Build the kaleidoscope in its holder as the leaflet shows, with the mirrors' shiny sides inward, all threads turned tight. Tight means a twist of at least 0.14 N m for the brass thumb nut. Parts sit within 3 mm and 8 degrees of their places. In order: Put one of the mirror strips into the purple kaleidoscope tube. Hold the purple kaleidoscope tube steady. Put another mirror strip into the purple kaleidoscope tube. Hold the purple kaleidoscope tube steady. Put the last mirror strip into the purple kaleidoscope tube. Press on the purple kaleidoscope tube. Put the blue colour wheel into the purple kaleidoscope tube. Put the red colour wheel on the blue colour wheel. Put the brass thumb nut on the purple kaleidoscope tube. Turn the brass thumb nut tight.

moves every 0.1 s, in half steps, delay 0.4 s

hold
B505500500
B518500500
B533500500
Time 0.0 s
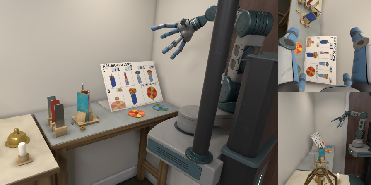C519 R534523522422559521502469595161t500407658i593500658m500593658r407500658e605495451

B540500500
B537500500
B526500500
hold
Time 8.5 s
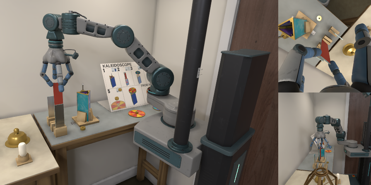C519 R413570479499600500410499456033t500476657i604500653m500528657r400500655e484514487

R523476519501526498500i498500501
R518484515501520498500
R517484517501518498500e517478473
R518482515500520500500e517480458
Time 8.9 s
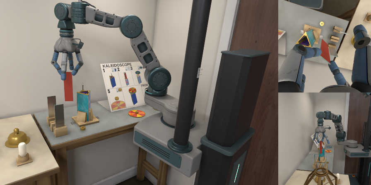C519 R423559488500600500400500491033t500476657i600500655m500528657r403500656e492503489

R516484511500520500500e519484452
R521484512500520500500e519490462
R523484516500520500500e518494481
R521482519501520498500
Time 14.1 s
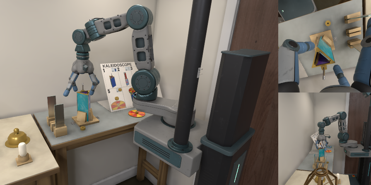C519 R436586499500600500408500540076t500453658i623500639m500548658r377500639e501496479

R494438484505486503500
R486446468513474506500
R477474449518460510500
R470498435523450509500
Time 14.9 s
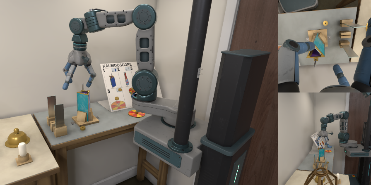C519 R433573492494600507403493522074t500454658i624500638m500547658r376500638e506495475

R471516430533448501500
R472518436534452500500
R476524444530460499500
R482530460523472499500
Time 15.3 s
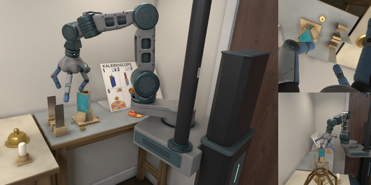C519 R425576477482595525404488475074t500454658i624500638m500547658r376500638e505495467

R492536480513486499500
R497532493
hold
hold
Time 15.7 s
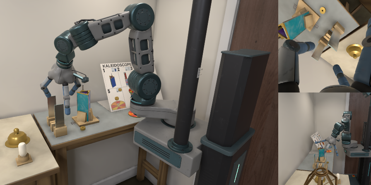C519 R419580464472588538418498443074t500454658i624500638m500547658r376500638e499495457

hold
R502518501t500513500m500488500
R502534501
R500534500t500513500m500487500
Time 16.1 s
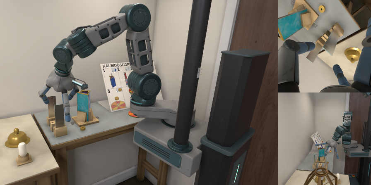C519 R418585463471587540420500440074t500454658i624500638m500547658r376500638e496496454

R500524500t500512500m500487500
R500512500t500506500m500493500
R502504501t500506500m500494500
Rt500503499m500497499
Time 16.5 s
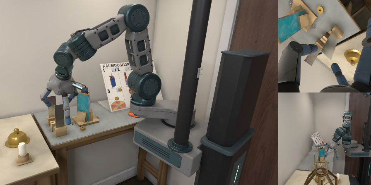C519 R418589463471587540420500440058t500463658i624500638m500539658r376500638e494497453

Rt500506497i497500503m500492497r502500502
Rt500506497i494500505m500491496r506500505
Rt500506498i493500506r507500506
Rt500507498i493500505m500489496r507500506
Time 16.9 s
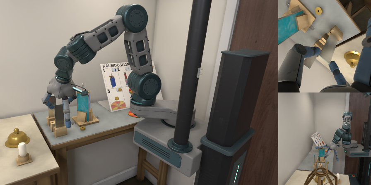C519 R418592463471587540420500440038t500473658i624500638m500529658r376500638e493497453

Rt500512495i493500505m500481492r507500505
R500496500t500517492i493500505m500474487r507500505
R500484500i493500505m500474487r506500504
R500468500i493500505m500474487r507500505
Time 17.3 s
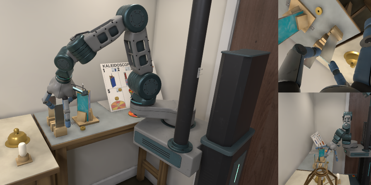C519 R418592463471587540420500440035t500474657i618500643m500528657r382500643e493497453

R500452500i493500504r507500505
R500438500i493500504r507500504
R503424507i492500504r502500501
R504416515
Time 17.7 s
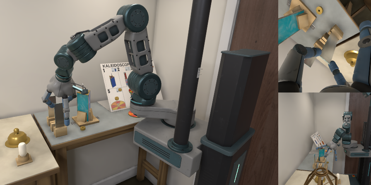C519 R418590463471587540420500440033t500476657i610500649m500528657r389500649e494497453

R514418536i494500503r502500501
R523424558
R531436578
R534446587r503500501
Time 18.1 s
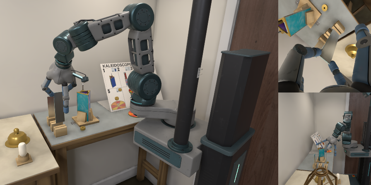C519 R419575464470587540420500440033t500476657i602500653m500528657r395500653e499496455

R537450590
R537450590r503500501
R536450589m500473487r504500502
R533454585
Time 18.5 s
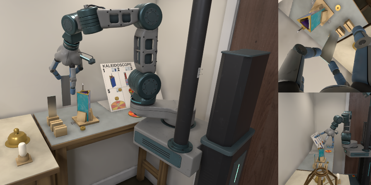C519 R424560477470587539420500440033t500476657i598500655m500528657r397500654e507494462

R528472568
R520492551
R511512530
R504526512
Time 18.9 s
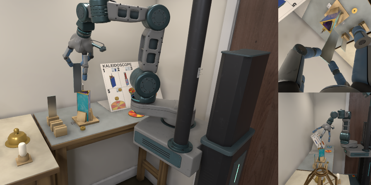C519 R432550496470587539420500440033t500476657i598500655m500527657r401500655e516495469

R500520500
R501508498
hold
hold
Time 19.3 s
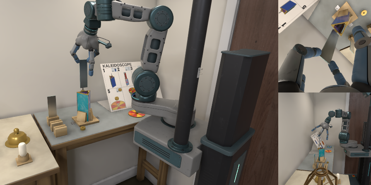C519 R435549505471587540420500440033t500476657i598500655m500527657r403500656e520495473

R500504497
R501508496
R501510496
R501512498
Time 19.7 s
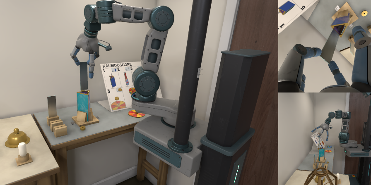C519 R435551505471587540420500440033t500476657i598500655m500527657r403500656e521495474

R500514500
R500514500
R500508500
hold
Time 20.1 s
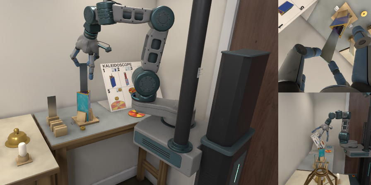C519 R435553504470587540420500440033t500476657i598500655m500527657r403500656e521495474

hold
R500500500
R500504500
R499520502
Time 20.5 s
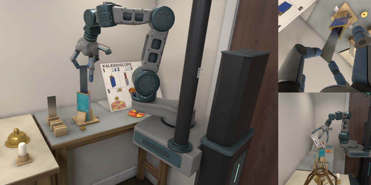C519 R435555504471587540420500440033t500476657i598500655m500527657r403500656e522495474

R500540503
R500568503
R500592503
R500600503
R502594501
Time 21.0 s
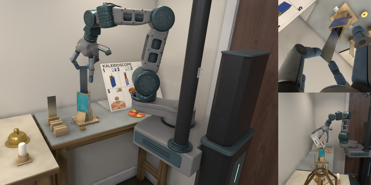C519 R435556504471587540420500440033t500476657i598500655m500527657r403500656e522495474

R503570500
R501544498
R500520500
hold
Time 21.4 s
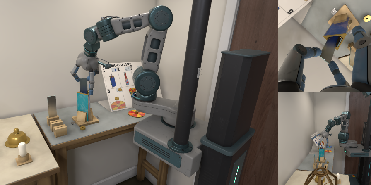C519 R435575505471587540420501441033t500476657i598500655m500527657r403500656e520495475

hold
R500504500
Rt500512495m500480490
Rt500504498m500493497
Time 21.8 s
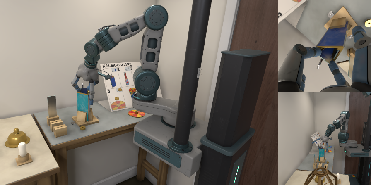C519 R435585505470587540420500440033t500475657i598500655m500527657r403500656e516494476

Rt500499500m500501500
Rt500497500m500503500
Rt500495500m500505500
Rt500481500i512500493m500518500r487500493
Rt500475500i515500491m500524500r485500491
Rt500474500i519500488m500525500r485500491
Rt500491500i516500489m500509500r486500490
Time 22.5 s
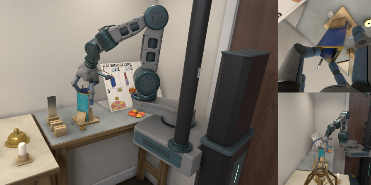C519 R435585505470587540420500440037t500474657i598500655m500529657r403500656e516494476

Rt500502501i511500492m500498501r488500491
Rt500506501i508500494m500494501r490500492
Rr493500494
Rt500502500
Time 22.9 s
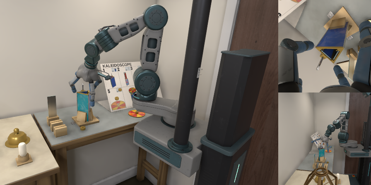C519 R435586505471587540420500440085t500448657i613500646m500552657r389500648e516495476

Ri501500499
R500496500
R503484495
R507472490499502502500
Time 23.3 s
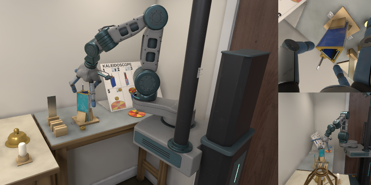C519 R435586505471587540420500440076t500453658i623500639m500547658r377500639e516494476

R502470487494512505500
R494476488487526508500
R480488491479546512500
R471496489473560518500
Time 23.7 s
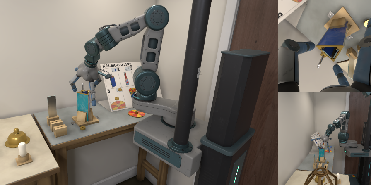C519 R436583504470587540420500440075t500453658i624500638m500547658r376500638e517495476

R468498487472566519500
R469498488470568518500
R469500488471568517500
R469500488474568516500
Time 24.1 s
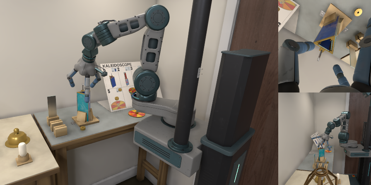C519 R434579502473589537410490457075t500453658i624500638m500547658r376500638e517495474

R468498487475570514500
R468498487475570514500
R468498490476570513500
R468498490478572511500
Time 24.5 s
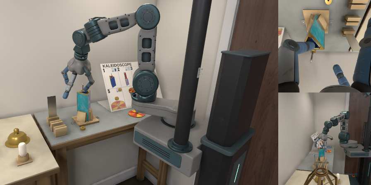C519 R427579499478593530405473517075t500453658i624500638m500547658r376500638e508494472

R468500487477572508500
R469500488479572509500
R469500488480572508500
R469498488481572506500
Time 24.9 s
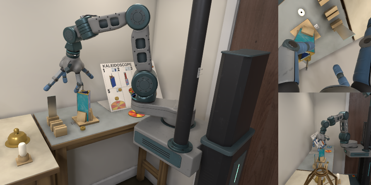C519 R420579496484596523431472566075t500453658i624500638m500547658r376500638e499495471

R469500488482574505500
R469500488483574503500
R468498487484574501500
R466498489486574500500
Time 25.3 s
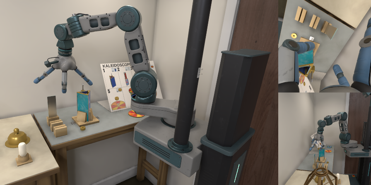C519 R413579493489598516477482596075t500453658i624500638m500547658r376500638e490498470

R469500488486574500500
R471502489487574498500
R472508490490564498500
R477516491492552497500
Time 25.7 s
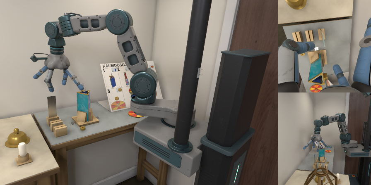C519 R408579491494599509525492596075t500453658i624500638m500547658r376500638e481501470

R488526496494532498500
R496532499
R500522500499502502500
hold
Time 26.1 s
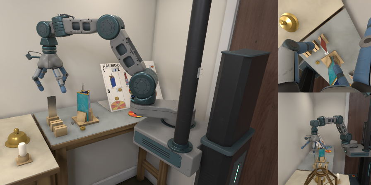C519 R401579488499600502571499571075t500453658i624500638m500547658r376500638e472507471

R500500500500500500500
hold
hold
R500516500500502500500t500506500m500493500
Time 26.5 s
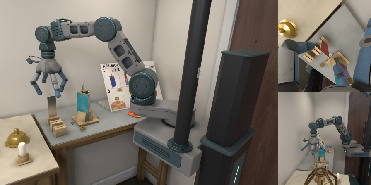C519 R399585487500600500580500560075t500453658i624500638m500547658r376500638e469509472

R502532501t500512500m500487500
R502536501t500512500m500487500
R501526498t500512500m500487500
R501512498t500509500
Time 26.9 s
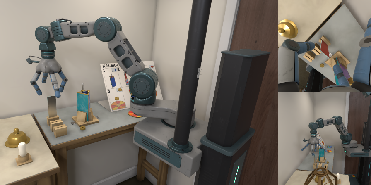C519 R399585487500600500580500560075t500453658i624500638m500547658r376500638e469509472

Rt500504499i499500501m500494498r502500502
Rt500504500i500500499m500495500r499500500
Rt500502499i499500500m500496498r501500501
Rt500505499i496500503m500492498r505500504
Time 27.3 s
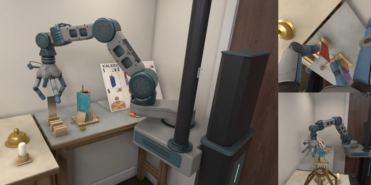C519 R400592487500600500581500559046t500468658i624500638m500532658r376500638e468510473

Rt500504498i494500505m500493497r507500506
Rt500506498i495500504m500491497r507500506
Rt500511495i495500504m500483493r507500505
R500496500t500516493i493500505m500476488r507500505
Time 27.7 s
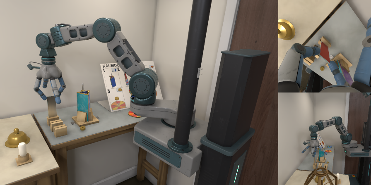C519 R400592487500600500581500559037t500472657i623500639m500528657r377500639e468510472

R500482500i493500505r507500505
R500464500i493500505m500476488r507500505
R502448501i493500504r507500505
R502434501i494500504r507500504
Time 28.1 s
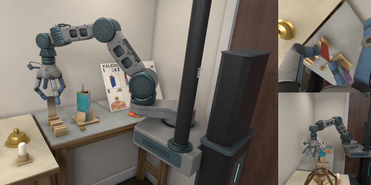C519 R400592487500600500581500559034t500473656i617500643m500526657r385500646e468510472

R502422501500492500500i494500504r505500503
R505416503500482500500
R513432506500462500500i494500503r504500502
R520452509500442500500i494500503r503500501
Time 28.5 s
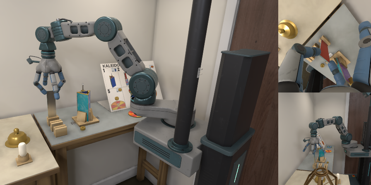C519 R400583487500600500581500559033t500474656i609500649m500526657r393500651e469509472

R525468510501430498500i494500503
R528476510500424497500r503500501
R528482510500422497500
R526482511500424500500e524486507
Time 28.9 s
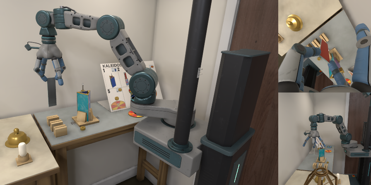C519 R401568488499600500567500574033t500474656i603500653m500526657r398500654e472507473

R526482511500424500500
R526480508500424500500
R526482511500424500500
R528482512500424500500e526490511
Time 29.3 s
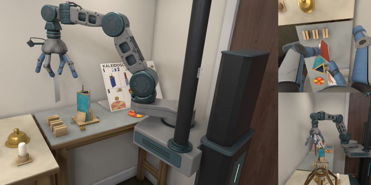C519 R407562490500600500517500599033t500474656i598500655m500526657r401500655e477504476

R528484510501424498500e526490508
R528484510501424498500
R526482511501422498500
R526480511500422500500e524492504
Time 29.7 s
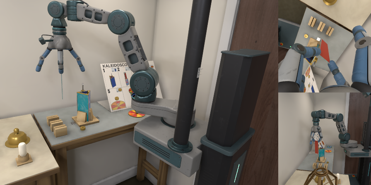C519 R412558492499600500461500592033t500474656i598500655m500526657r401500655e482501478

R526482508500424500500e524490500
R527482507500424500500e524492504
R526480511500424500500
R526482511500424497500
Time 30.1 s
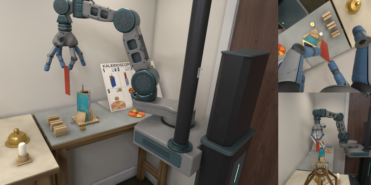C519 R418554495500600500417500556033t500474656i598500655m500526657r401500655e487499481

R528480510500424497500
R525480510500424500500
R526480511500424500500
R526482511500424500500
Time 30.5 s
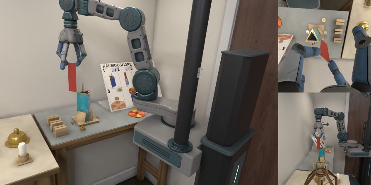C519 R424550497499600500400499502033t500474656i598500655m500526657r401500655e493498482

R525482510500424500500
R528480510501424498500
R528480510501424498500
R526482511498424499500
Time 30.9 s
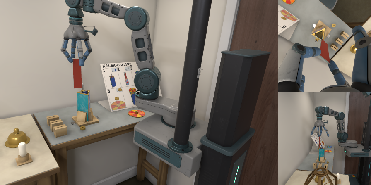C519 R429546499500600500415500448033t500474656i598500655m500526657r401500655e498497484

R525484510498424499500
R525490510500426500500
R521514508500438500500
R515540506500456500500
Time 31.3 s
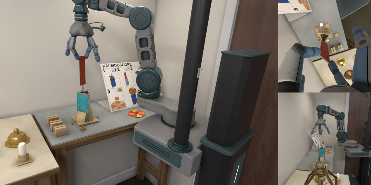C519 R435542501500600500456500410033t500474656i598500655m500526657r401500655e503496487

R508550503500476500500
R502542501
R502524501
hold
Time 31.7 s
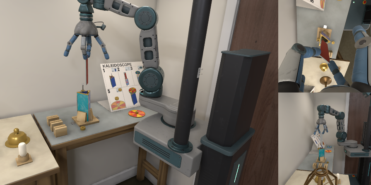C519 R440543503500600500504500400033t500474656i598500655m500526657r401500655e508495490

hold
R500498500500500500500
hold
R500504497
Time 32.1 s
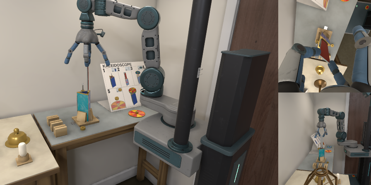C519 R440551503500600500511500401033t500474656i598500655m500526657r401500655e511495491

R501508496
R500510497
R500510500
R500512500
R500514500
